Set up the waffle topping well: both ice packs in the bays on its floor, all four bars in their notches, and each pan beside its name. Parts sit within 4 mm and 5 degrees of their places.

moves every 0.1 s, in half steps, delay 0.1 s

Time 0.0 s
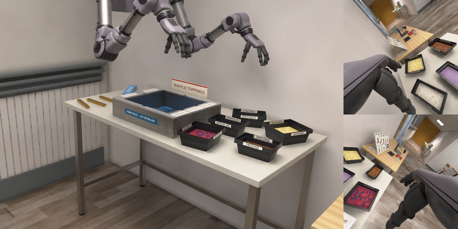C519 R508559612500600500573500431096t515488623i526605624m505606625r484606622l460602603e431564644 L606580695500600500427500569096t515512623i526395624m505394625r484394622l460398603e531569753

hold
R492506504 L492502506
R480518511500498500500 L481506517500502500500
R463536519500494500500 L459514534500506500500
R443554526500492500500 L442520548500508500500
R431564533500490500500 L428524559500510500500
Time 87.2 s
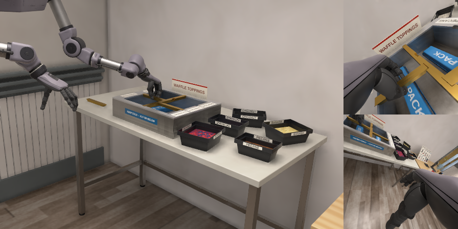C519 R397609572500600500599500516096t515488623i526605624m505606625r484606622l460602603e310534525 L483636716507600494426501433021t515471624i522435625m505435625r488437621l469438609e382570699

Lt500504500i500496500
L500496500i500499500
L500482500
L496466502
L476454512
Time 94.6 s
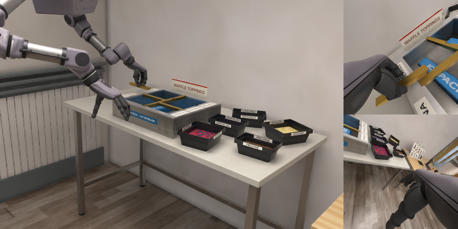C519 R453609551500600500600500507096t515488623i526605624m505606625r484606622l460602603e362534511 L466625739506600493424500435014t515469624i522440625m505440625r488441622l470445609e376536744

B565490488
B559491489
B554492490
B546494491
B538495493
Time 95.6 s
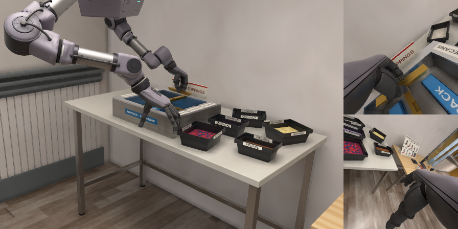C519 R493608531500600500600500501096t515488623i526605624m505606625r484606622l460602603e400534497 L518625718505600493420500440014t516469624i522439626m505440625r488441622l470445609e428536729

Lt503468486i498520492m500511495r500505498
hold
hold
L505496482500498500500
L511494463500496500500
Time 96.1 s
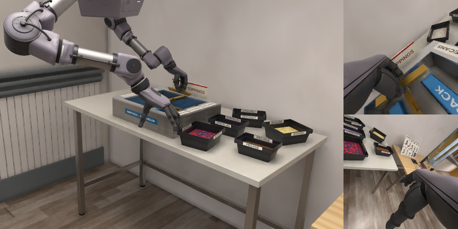C519 R493609532500600500600500501096t515488623i526605624m505606625r484606622l460602603e399534497 L517625718505600493420500440014t516469624i522439626m505440625r488441622l470445609e428536729

L520492436500494500500
L527492419500492500500
L527504415500492500500
L525520423500494500500
L513532455500496500500
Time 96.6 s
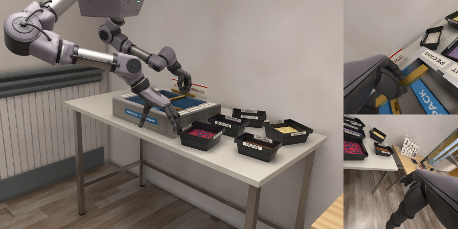C519 R493609532500600500600500501096t515488623i526605624m505606625r484606622l460602603e399534497 L523624702506600493424500435014t516469624i522439626m505440625r488441622l470445609e424554705

L506532485
L500520500
L500506500
hold
hold
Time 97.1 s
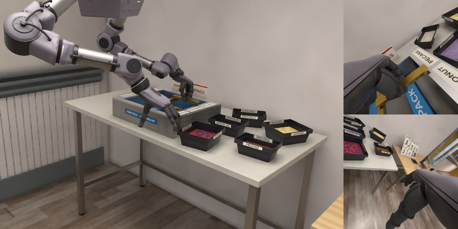C519 R493609532500600500600500501096t515488623i526605624m505606625r484606622l460602603e400534497 L525630696506600493425500434014t516469624i522439626m505440625r488441622l470445609e425560694

hold
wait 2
L500502500501500498500
L498506499504500497500
L496510498505500498500
L498510499
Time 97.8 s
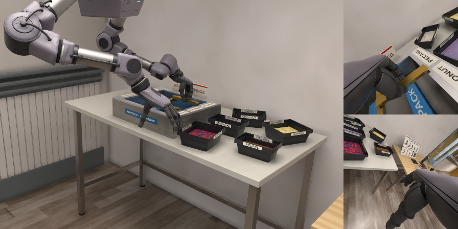C519 R493609532500600500600500501096t515488623i526605624m505606625r484606622l460602603e400534497 L524631696507600495425502434014t516469624i522439626m505440625r488441622l470445609e425560693

L500512500
L502512501
L500510500
L500510500
L499512502
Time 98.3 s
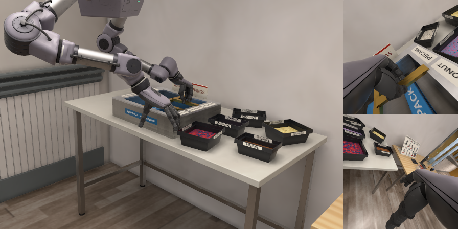C519 R493609532500600500600500501096t515488623i526605624m505606625r484606622l460602603e400534497 L524634696507600496425503434014t516469624i522439626m505440625r488441622l470445609e425561691

L500508500t502468486r500504499
L500504500
L500500500
hold
L499500502
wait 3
L500502500t501481494i499511496m500506497r500502499
Lt500498500i500501500m500501500r500501500
Lt500501500i500499500m500499500r500499500l500499500
hold
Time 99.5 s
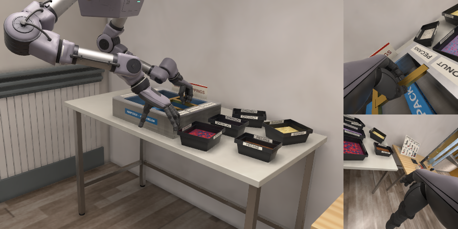C519 R493609532500600500600500501096t515488623i526605624m505606625r484606622l460602603e400534497 L524635696507600496425503434016t515470625i522439626m505440625r488441622l470445609e426561691

Li500499500m500499500r500498500l500498500
Lt500500499i500499500m500499500
Lt500504500i500496500m500495500r500496500l499495500
Lt500507499i501492499m500492499r499491499l498492500
Lt500506500i501494499l497487500
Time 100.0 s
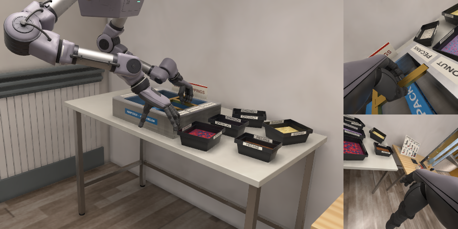C519 R493609532500600500600500501096t515488623i526605624m505606625r484606622l460602603e400534497 L524636696507600496425503434023t515473624i522435626m505436626r488437622l469441609e426561691

L500500500t500502500m500496500r499494500
L500498500i500499500
L500482500
L503464499
L525454491498498504500t500499500
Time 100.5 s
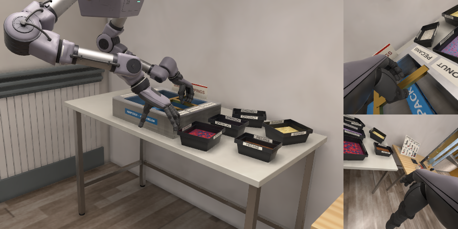C519 R493609532500600500600500501096t515488623i526605624m505606625r484606622l460602603e400534497 L524633696507600496425503434032t515477624i523430625m505430625r487430622l467429609e425561691

L551450477495496509500t500498500m500502500r500503500l500502500
L581466462492494511500t500495500i500504500m500505500r500505500l501505500
L594486455490492515500
L603500450489492517500i500504500
L604504453491494518500t500498500i500501500
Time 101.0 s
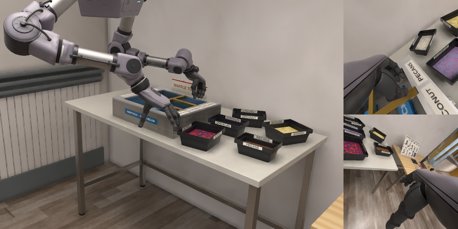C519 R493609532500600500600500501096t515488623i526605624m505606625r484606622l460602603e400534497 L541625688498599490429492430023t515472624i522433625m505435625r488434622l468434609e440569686

L604508453491494518500t501491498i500504499m500503499
L601510454490494515500t500499500i500501500m500501500
L599514453490492515500t500497500i500502500m500501500
L599516453490492515500t499504502i500499501m500498501
L593522457489494512500t500503500m500499500
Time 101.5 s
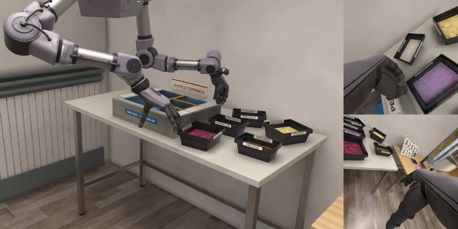C519 R493609532500600500600500501096t515488623i526605624m505606625r484606622l460602603e399534497 L568628675484597479436474428017t515468624i522436625m505436625r488434622l468434609e474575673

L584528461490494511500t500503500
L556530475494496508500t500501500
L531528485
L512518495
hold
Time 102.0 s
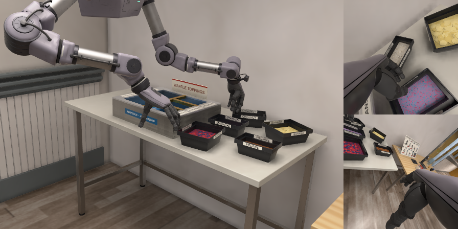C519 R493609532500600500600500501096t515488623i526605624m505606625r484606622l460602603e400534497 L584635667477593473441464428021t515471624i522435626m505435625r488434622l468434609e498570665

hold
L499500502500500500500
hold
L500500500
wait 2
L502512501
L502524501t500498500i500502500m500501500r500503500l500502500
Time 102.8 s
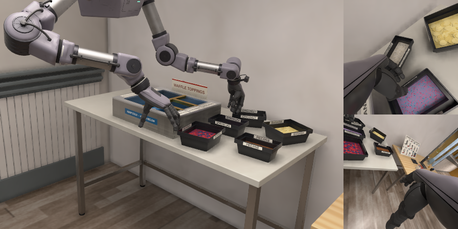C519 R493609532500600500600500501096t515488623i526605624m505606625r484606622l460602603e400534497 L584636667478594473441465428021t515471624i522435626m505435625r488434622l468434609e498570665

L502534501t500495500i499506500m500505500r501506500l501505500
L500538500t500495500l501505500
L500534500t500495500i499506500m500505500r501506500l501505500
L501526498t500495500i499506500m500505500r501506500l501505500
L500514500t500495500i499506500m500505500r501506500l501506500
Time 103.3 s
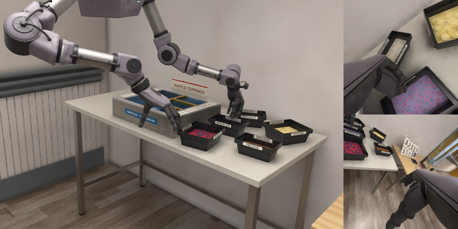C519 R493609532500600500600500501096t515488623i526605624m505606625r484606622l460602603e400534497 L584644668477593473441464428009t515465624i521442626m505441625r488442622l469441609e500569664

L500504500t500495500i499506499m500505500r501506499l501506500
Lt500499500i500502499m500505500
Lt500494498i500505498m500501499r500504500l501504500
Lt502481492i499511496m500503498r500504500l501504500
Lt504470485i499517493m500506496r500504498
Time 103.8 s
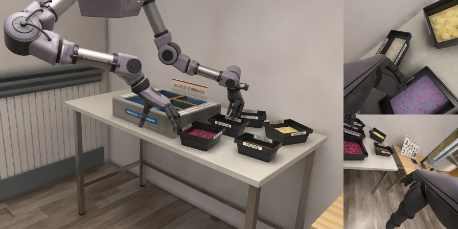C519 R493609532500600500600500501096t515488623i526605624m505606625r484606622l460602603e400534497 L584645668478594473441465428001t515462625i521447625m505446625r489449622l471448610e501568664

Lt504467483i498518492m500507496r500506497
Li498519491m500507496
L500498500
L500482500
L500458500
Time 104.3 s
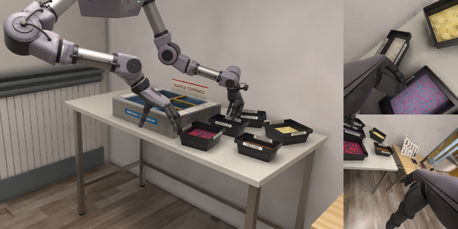C519 R493609532500600500600500501096t515488623i526605624m505606625r484606622l460602603e400534497 L584645667478594473441465428000t515460624i521447626m505447624r489450622l471451610e501569664

L497428501
L489404503
L470396505499502502500
L452400506
L427420509499504502500
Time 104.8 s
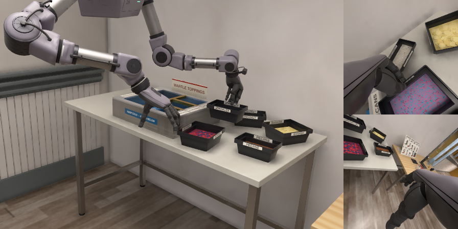C519 R493609532500600500600500501096t515488623i526605624m505606625r484606622l460602603e400534497 L580624668479594473440466428000t515461624i521447626m505447624r489450622l471451610e494571666

L409438510497506501500
L394462512496508503500
L389478514498508504500
L387490513498508504500
L387494513497506501500
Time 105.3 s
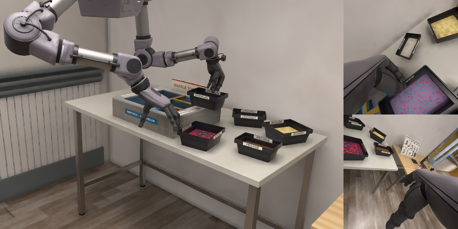C519 R493609532500600500600500501096t515488623i526605624m505606625r484606622l460602603e400534497 L554612671477594474436466431000t515461624i521447626m505447624r489450622l471451610e472575672

L384494513497506501500
L384494513499508502500
L387494513499508502500t505468484m500506497
L390498512497506501500
L392504511497506501500
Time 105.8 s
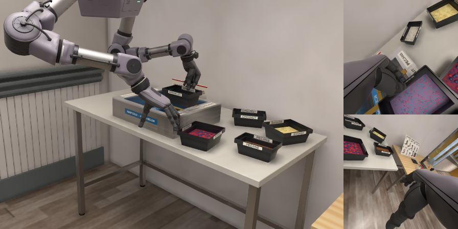C519 R493609531500600500600500501096t515488623i526605624m505606625r484606622l460602603e400534497 L524611674476594475432466436000t515461624i521447626m505447624r489450622l471451610e441571675

L404512510499506502500
L433522507499504502500
L461526504
L486516501
hold
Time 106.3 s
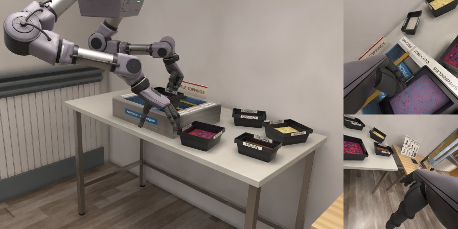C519 R493609532500600500600500501096t515488623i526605624m505606625r484606622l460602603e400534497 L505616676475594476429465438000t515461624i521447626m505447624r489450622l471451610e418560676

L502500501497500501500
Lm500505498r500506497
L500498500499500502500
hold
hold
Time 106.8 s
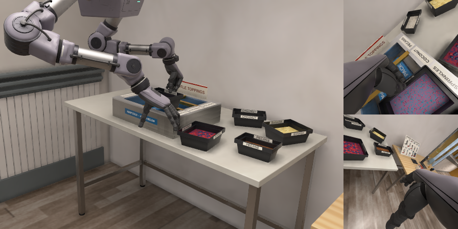C519 R493609532500600500600500501096t515488623i526605624m505606625r484606622l460602603e400534497 L505616676475593475430465439000t515461624i521447626m505447624r489450621l471451610e418560677

hold
L502512501499500502500
L502526501
L502534501497500501500
L500536500
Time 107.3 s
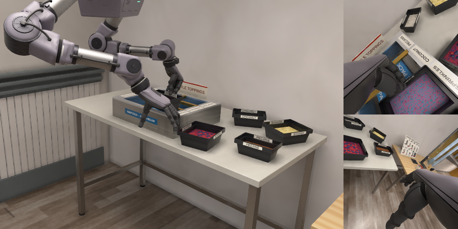C519 R493609532500600500600500501096t515488623i526605624m505606625r484606622l460602603e400534497 L505620676474593475430464439000t515461624i521447626m505447624r489450621l471451610e418560677

L500538500
L500538500499500502500
L500532500
L499522502
L500516500
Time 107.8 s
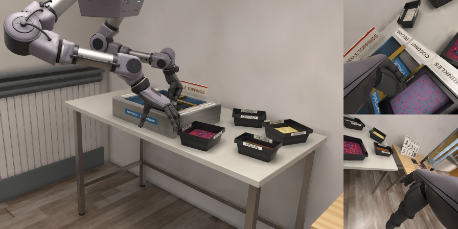C519 R493609532500600500600500501096t515488623i526605624m505606625r484606622l460602603e400534497 L505629676474593474430463439000t515461624i521447626m505447624r489450621l471451610e420561678

L500512500
hold
hold
hold
Lt504476489i499514494m500504498r500504498
L500496500t501491497i500505498m500501499r500502499
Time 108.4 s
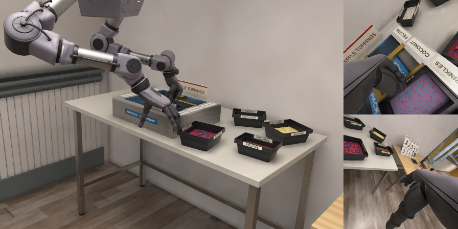C519 R493609532500600500600500501096t515488623i526605624m505606625r484606622l460602603e400534497 L505632676474593474430463439000t515461624i521447626m505447625r489450621l471451610e420561678

Lt499500500i500499500m500499500r500499500
Lt500501500l500499500
L500498500m500499500r500499500l500498500
Li500500499m500499500r500499500
Lt500502499i500498499m500497500r500497500l499496500
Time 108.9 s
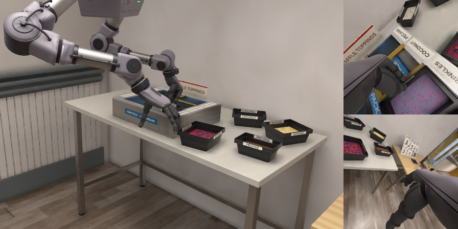C519 R493609532500600500600500501096t515488623i526605624m505606625r484606622l460602603e400534497 L505631676474593474430463439003t515463625i521445626m505446625r489449622l471449610e420561678

Lt500505499i501493499m500495500r499493500l499497499
Lt500505500r499492500l499494500
Lt500502501i500497501m500497501r499494500l498491500
L500490500t500503501i500497501m500496501r499494500l498491500
L500472500t500503500i500497500m500495500r499494500l498492500
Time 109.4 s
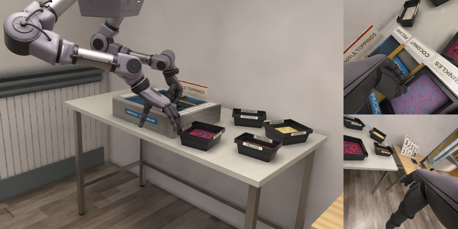C519 R493609532500600500600500501096t515488623i526605624m505606625r484606622l460602603e400534497 L505631676474593474430463439014t515468624i522438626m505440625r488440621l469440609e420561678

L500460500
L500458500
L500470500t500501500
L499484502
L500496500500500500500
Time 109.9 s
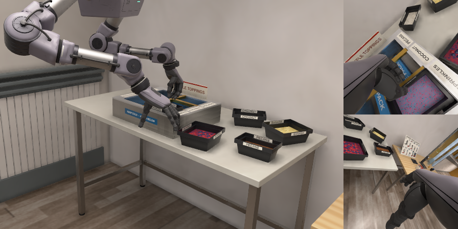C519 R493609532500600500600500501096t515488623i526605624m505606625r484606622l460602603e400534497 L506622676474593474430463439020t515471624i522435625m505436625r488435621l468434609e419560678

L500500500
hold
B503502500
B512508500
B524516500
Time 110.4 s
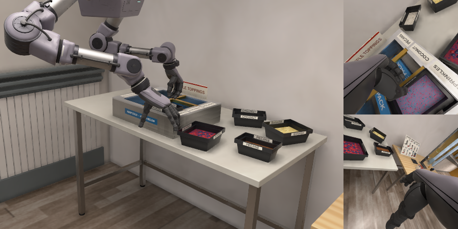C519 R494609532500600500600500501096t515488623i526605624m505606625r484606622l460602603e400534497 L506622676474593474430463439021t515471624i522435625m505436625r488435621l468434609e419560679

B536524500
B545529500
B549532500
B550533500
B546531499
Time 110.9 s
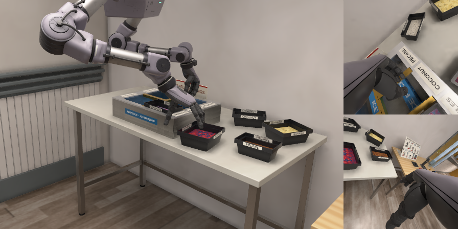C519 R518609540500600500600500501096t515488623i526605624m505606625r484606622l460602603e421534505 L530622685474593474430463439021t515471624i522435625m505436625r488435621l468434609e440560686

B539525499
B529518500
B515509500
hold
hold
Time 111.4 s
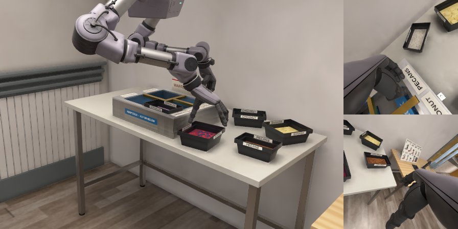C519 R536609547500600500600500501096t515488623i526605624m505606625r484606622l460602603e442534512 L548622691474593474430463439021t515471624i522435625m505436625r488435621l468434609e461560694

hold
hold
hold
hold
L519502503500494500500
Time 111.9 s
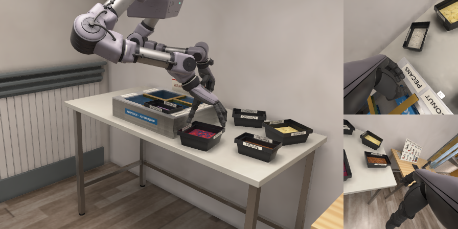C519 R535609546500600500600500501096t515488623i526605624m505606625r484606622l460602603e441534512 L547622691474593474430463439021t515471624i522435625m505436625r488435621l468434609e461560693

L541504508500488500500
L571508515502482501500
L590510518502476501500
L605510519503472499500
L609510521503470499500
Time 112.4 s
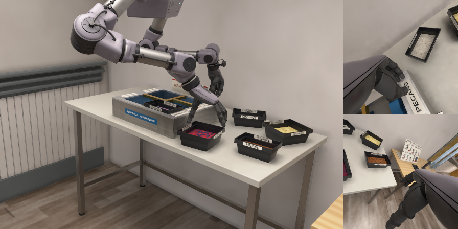C519 R535609546500600500600500501096t515488623i526605624m505606625r484606622l460602603e441534512 L563624694478593470440463429021t515471624i522435625m505436625r488435621l468434609e474567698

L611512520502470501500
L610512519502470501500
L609514521503470499500
L607518520503470499500
L602524520502472501500
